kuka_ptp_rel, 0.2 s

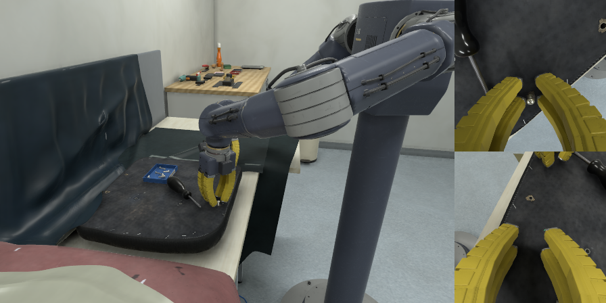R joints 36 30 -53 101 -121 71 -65, 521 3 95, 1 77 -64, 100 1 2, 31. L joints 79 38 -106 103 -128 79 -10, 552 193 85, 3 -4 -100, -83 -56 -1, 15. Camera 548 957 563, -3 -92 -39, -100 3 1

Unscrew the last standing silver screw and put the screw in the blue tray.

R: GRIP(29.9)
L: PTP_REL {A1 3.40, A2 -1.01, A3 -5.05, A4 0.10, A5 4.70, A6 -3.84, A7 -24.02}
L: GRIP(14.0)
